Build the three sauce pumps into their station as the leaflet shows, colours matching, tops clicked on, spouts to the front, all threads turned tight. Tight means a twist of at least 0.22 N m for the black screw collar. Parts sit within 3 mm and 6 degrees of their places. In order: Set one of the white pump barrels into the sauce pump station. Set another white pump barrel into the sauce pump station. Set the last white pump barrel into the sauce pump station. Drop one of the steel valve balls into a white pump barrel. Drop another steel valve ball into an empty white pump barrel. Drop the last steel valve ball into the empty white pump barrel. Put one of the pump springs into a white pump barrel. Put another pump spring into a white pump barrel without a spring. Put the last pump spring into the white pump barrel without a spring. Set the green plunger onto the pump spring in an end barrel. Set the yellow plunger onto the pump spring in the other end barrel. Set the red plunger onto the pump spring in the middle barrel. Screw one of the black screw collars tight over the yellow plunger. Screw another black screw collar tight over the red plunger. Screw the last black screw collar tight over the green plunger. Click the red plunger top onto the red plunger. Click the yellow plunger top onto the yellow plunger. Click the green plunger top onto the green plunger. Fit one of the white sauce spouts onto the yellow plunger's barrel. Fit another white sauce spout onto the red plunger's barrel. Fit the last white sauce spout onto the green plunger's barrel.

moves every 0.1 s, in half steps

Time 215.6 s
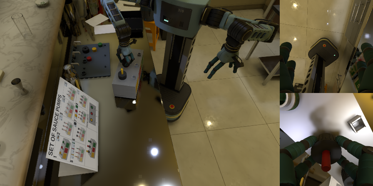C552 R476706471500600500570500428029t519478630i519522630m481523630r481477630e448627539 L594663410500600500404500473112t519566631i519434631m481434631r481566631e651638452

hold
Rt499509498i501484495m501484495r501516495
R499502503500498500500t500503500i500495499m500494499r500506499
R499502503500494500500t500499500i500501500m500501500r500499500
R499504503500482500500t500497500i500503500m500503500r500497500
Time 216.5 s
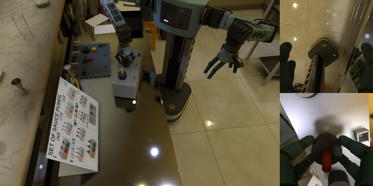C552 R476707471500600500594500467038t519473630i519527630m481527630r481472630e448628539 L594663410500600501404500473112t519566631i519434631m481434631r481566631e651638452

R502500504499372498500
R499500503498370501500i500501500m500501500
R499500503498368501500t499499500i500502500m500502500r500499500e496512500
R499498503498368501500t499498500
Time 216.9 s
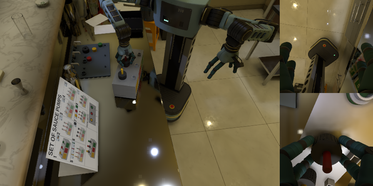C552 R476707471500600500590500544040t519472630i519528630m481528630r481472630e446632540 L594663410500600501404500473112t519566631i519434631m481434631r481566631e651638452

R499500503500368500500t499498501r500498501
R499500503500368500500m500502501
R501498502498368501500i500501501e497510499
R501500502498368501500
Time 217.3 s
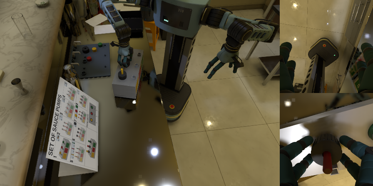C552 R476707471500600500530500595043t518470631i519530631m481530631r481470631e445634540 L594663410500600501404500473112t519566631i519434631m481434631r481566631e651638452

R501498502498368501500
R500500504500368500500
R500500504500368500500
R499500503499368498500e498508501
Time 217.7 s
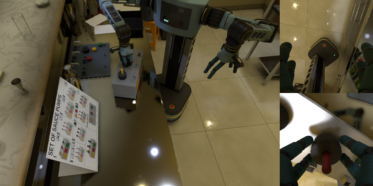C552 R476707472500600500452500588043t518471631i519530631m481530631r481470631e445636540 L594663410500600501404500473112t519566631i519434631m481434631r481566631e651638452

R499498503497368499500t500499500
R499498503497368499500
R501500502498368501500
R501500502500368500500e498508496
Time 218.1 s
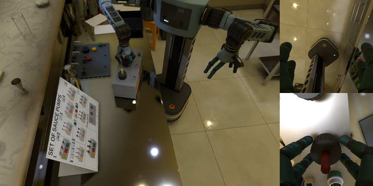C552 R476707471500600500403500526044t518470631i519530631m481530631r481470631e444638540 L594663410500600501404500473112t519566631i519434631m481434631r481566631e651638452

R501500502500368500500
R499500503500368500500
R499500503498368501500
R499498503497368499500e498508501
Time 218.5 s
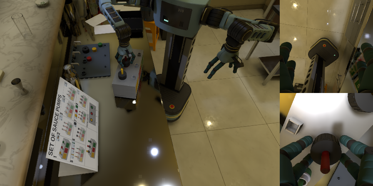C552 R476707471500600500414500448044t518470631i519530631m481530631r481470631e444639540 L594663410500600501404500473112t519566631i519434631m481434631r481566631e651638452

R502500504499368498500
R501500502500368500500
R501500502500368500500
R499498503500368500500e501502497
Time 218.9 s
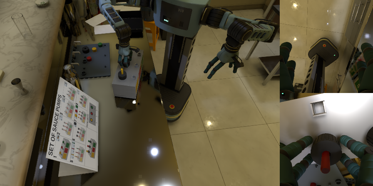C552 R476707471500600500478500402044t518470631i519530631m481530631r481470631e444641540 L594663410500600501404500473112t519566631i519434631m481434631r481566631e651638452

R499498503500376500500
R499498503498412501500
hold
R499500503500486500500
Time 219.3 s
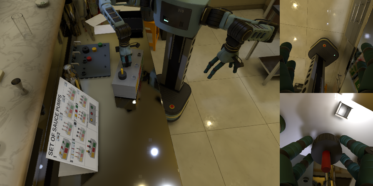C552 R476707472500600500526500403044t518470631i519530631m481530631r481470631e443641541 L594663410500600501404500473112t519566631i519434631m481434631r481566631e651638452

hold
R501500502
Rt500505500i500494500m500494500r500505500
R501500502500502500500
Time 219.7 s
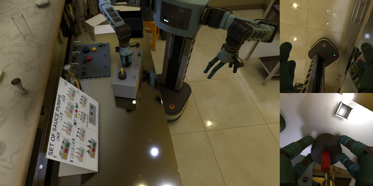C552 R476707471500600500526500404040t518472631i519528631m481528631r481472631e443641540 L594663410500600501404500473112t519566631i519434631m481434631r481566631e651638452

R499498503500506500500t500505500r500505500
R499498503500518500500t500503499i500495499m500495499r500505499
R499498503500534500500t500510497i500484495m500484495r500515495
R499500503500568500500t500516495i500475491m500476491r500524492
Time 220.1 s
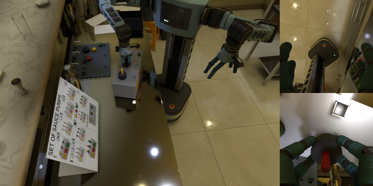C552 R476707471500600500513500401032t518476630i519524631m481523631r481476631e444641540 L594663410500600501404500473112t519566631i519434631m481434631r481566631e651638452

R499500503500600500500m500478492r500522492
R500498504500622500500e502490499
R500498504500630500500i500477491r500521492
R501498502500632500500m500479492r500522492
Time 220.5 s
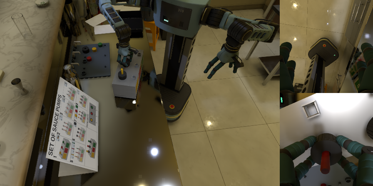C552 R476707471500600500444500417030t519477630i519523631m481522630r481477630e444640540 L594663410500600501404500473112t519566631i519434631m481434631r481566631e651638452

R501498502500632500500
R501498502500632500500t500513496i500479492m500481493r500520493e502492499
R501498502500632500500t500512496r500519493
R501498502500632500500i500480493m500482494
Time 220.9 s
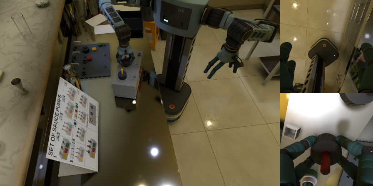C552 R476707472501600500401501483030t519477630i519523631m481522630r481477630e444639540 L594663410500600500404500473112t519566631i519434631m481434631r481566631e651638452

R501498502500632500500t500511497r500518494e504488498
R499498503500632500500
R499498503501632502500
R501498502500632500500
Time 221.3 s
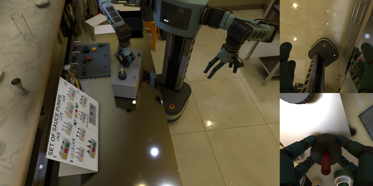C552 R476707472500600500419500559030t519477630i519523631m481522630r481477631e444637540 L594663410500600501404500473112t519566631i519434631m481434631r481566631e651638452

R499498503500632500500e505488496
R499498503500632500500
R499498503502632499500i500481493m500483494
R499498503502634499500
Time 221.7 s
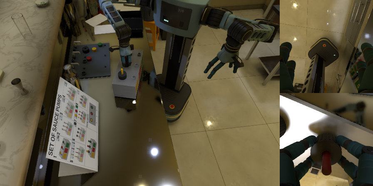C552 R476707472501600500487500599030t519477630i519523631m481522630r481477631e445636540 L594663410500600501404500473112t519566631i519434631m481434631r481566631e651638452

R499498503502634499500e507486495
R499498503500632500500t499510497m501484494
R499498503501632502500
R499498503502632499500r501518494
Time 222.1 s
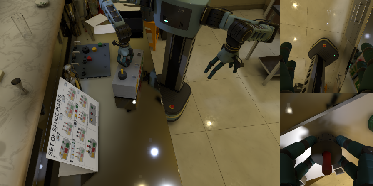C552 R476708471500600499563500578030t519477630i519523631m481523630r481477631e446633540 L594663410500600501404500473112t519566631i519434631m481434631r481566631e651638452

R499498503502632499500i501481493m501483494r501518494
R499498503502632499500e507484495
R499498503500632500500
R499498503500632500500
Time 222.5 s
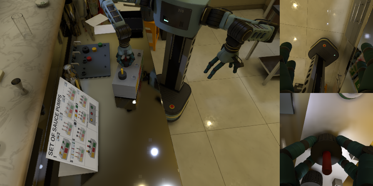C552 R476708471500600500600500509030t519477630i519523631m481523630r481477631e447631539 L594663410500600501404500473112t519566631i519434631m481434631r481566631e651638452

R499498503500632500500
R499498503502632499500
R500498504502626499500t500511497i501480493m501482494r501519494e509482496
R500498504499588498500
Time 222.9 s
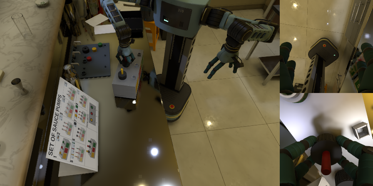C552 R476708471500600500577500436030t519477630i519523631m481523630r481477631e448629539 L594663410500600501404500473112t519566631i519434631m481434631r481566631e651638452

R500498504500546500500
hold
Rt499510497i501481493m501483494r501518494
hold
Rt499508498i501486496m501487496r501513496
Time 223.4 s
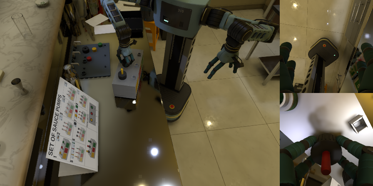C552 R476708471500600500569500427030t519477630i519523631m481523630r481477631e448627539 L594663410500600501404500473112t519566631i519434631m481434631r481566631e651638452

R500498504499496498500t500503500i500495499m500496499r500505499
R500498504499494498500t500499500i500501500m500501500r500499500
R501498502500482500500t500497500i500503500m500503500r500497500
R501498502500466500500t500495500i500504500m500504500r500495500
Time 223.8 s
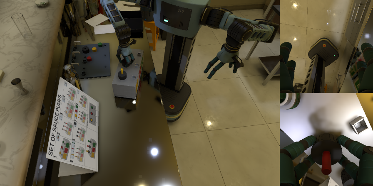C552 R476708471500600500574500432036t519475630i519527631m481525631r481475631e448628539 L594663410500600501404500473112t519566631i519434631m481434631r481566631e651638452

R501498502498432501500
R499500503498400501500
R500500504498378501500m500502500
R499500503500370500500t500499500i500501500m500502500r500499500
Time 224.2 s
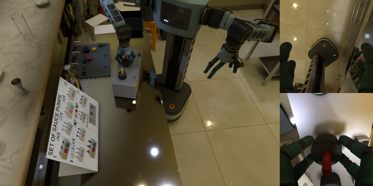C552 R476708471500600500599500485041t519471631i519529631m481528631r481471631e447630539 L594663410500600501404500473112t519566631i519434631m481434631r481566631e651638452

R499500503500368500500i500501500r500499500e496512500
R499500503500368500500
R501498502499368498500i500501500r500499500
R501498502500368500500
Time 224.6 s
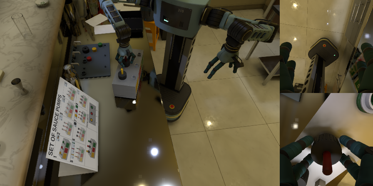C552 R476708471501600500579499561042t519471630i519529631m481529631r481471631e446633539 L594663410500600501404500473112t519566631i519434631m481434631r481566631e651638452

R499500503498368501500e496508502
R500500504498368501500
R500500504497368499500
R501498502500368500500
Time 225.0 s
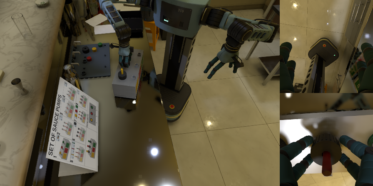C552 R476708472500600500510500599043t519471630i519530631m481529631r481470631e445634540 L594663410500600501404500473112t519566631i519434631m481434631r481566631e651638452

R501498502500368500500
R501500502498368501500
R499500503497368499500e498508501
R499500503497368499500
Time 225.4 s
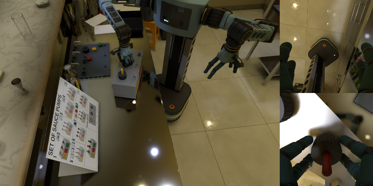C552 R476708471500600500435500576043t519471630i519530631m481529631r481470631e445637540 L594663410500600501404500473112t519566631i519434631m481434631r481566631e651638452

R499498503500368500500
R499498503500368500500
R499500503500366500500e497510499
R501500502497366499500
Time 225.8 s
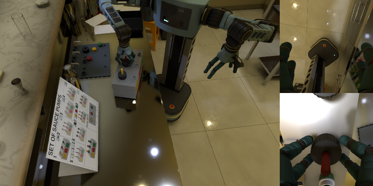C552 R476708471500600500400500505043t519471630i519530631m481529631r481470631e444639540 L594663410500600501404500473112t519566631i519434631m481434631r481566631e651638452

R500500504497368499500
R500498504498368501500e498508501
R499500503500368500500
R501500502500368500500
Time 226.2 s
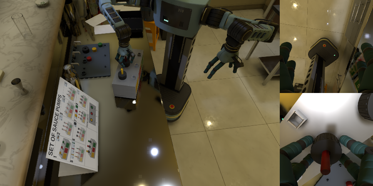C552 R476708472500600500427500432043t519471630i519530631m481529631r481470631e444640540 L594663410500600501404500473112t519566631i519434631m481434631r481566631e651638452

R501500502500368500500e499506498
R501498502500368500500
R499498503500368500500
R499500503500374500500e501502497
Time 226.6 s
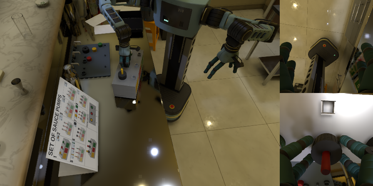C552 R476708472500600500499500400043t519471630i519530631m481529631r481470631e443641540 L594663410500600500404500473112t519566631i519434631m481434631r481566631e651638452

R499500503499412498500
hold
R501498502500486500500
hold
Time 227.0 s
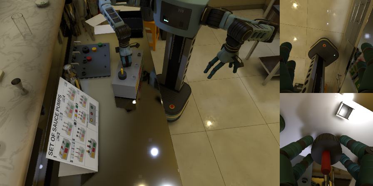C552 R476708471500600500528500404043t519471630i519530631m481529631r481470631e443641540 L594663410500600501404500473112t519566631i519434631m481434631r481566631e651638452

hold
R499500503500504500500t500504500i500495500m500496500r500505500
R499500503500508500500
R500500504500518500500i500495500m500496500
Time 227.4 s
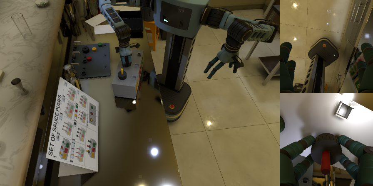C552 R476708471500600500525500403037t519474631i519527631m481527631r481474631e444641540 L594663410500600501404500473112t519566631i519434631m481434631r481566631e651638452

R502500504500532500500t500499500i500499500m500499500r500501500
R501500502500566500500t500507498i500487496m500488497r500512497
R499500503500600500500t500514496i500477492m500478493r500521493
R499500503500622500500t500519494i500470488m500471488r500529488
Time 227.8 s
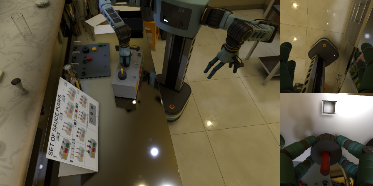C552 R476708471500600500482500402030t519477630i519523630m481523630r481476630e444641540 L594663410500600501404500473112t519566631i519434631m481434631r481566631e651638452

R500498504500630500500t500519493i500469486m500471487r500531486e502492499
R500498504500632500500i500468485m500470486r500532485
R499498503500634500500t499519493m500470486r500532485
R499498503500634500500t499517494i500470487m500472488r500530487
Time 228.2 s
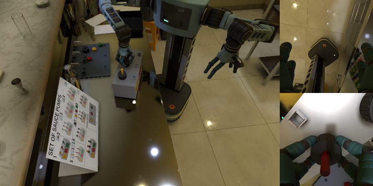C552 R476708471500600500416500445029t519478629i519523630m481522630r481477630e444640540 L594663410500600501404500473112t519566631i519434631m481434631r481566631e651638452

R499498503500634500500t499516495i500472488m500473489r500528488e505486496
R499498503500632500500t499515495i500473489m500474489r500527489
R499498503500632500500m500475490
R501498502500632500500i500474489m500476490r500526489
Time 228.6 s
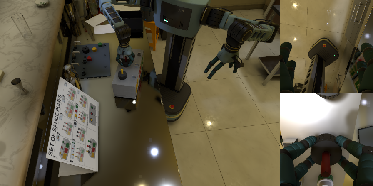C552 R476708471500600500403500522029t519477630i519523630m481522630r481477630e444638540 L594663410500600501404500473112t519566631i519434631m481434631r481566631e651638452

R499498503500632500500t500515495
R499498503500632500500
R499498503502632499500e505488496
R499498503502634499500
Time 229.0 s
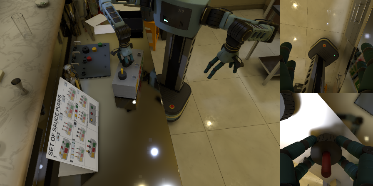C552 R476708472501600500449500586029t519477630i519523630m481522630r481477630e444637540 L594663410500600501404500473112t519566631i519434631m481434631r481566631e651638452

R499498503502634499500
R499498503500632500500
R499498503500632500500e505488496
R499498503500632500500t499514496i500475490r500526490
